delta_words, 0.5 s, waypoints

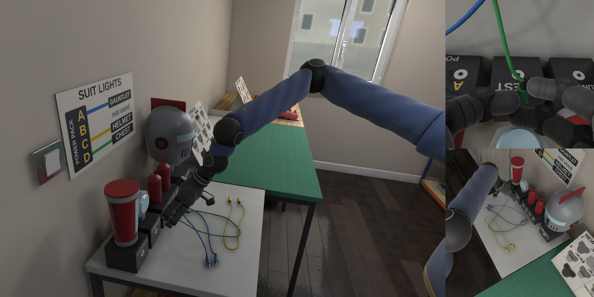R -138 597 737, -55 84 1, -15 -9 -98, 0, tips 0 -11 158, 15 16 163, -15 -1 157. Base. Camera 707, 3 41 91, 100 -8 0

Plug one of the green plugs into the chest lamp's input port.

R left 1 down 15 tipright 1t500508496i500487493m500498499 B500500500
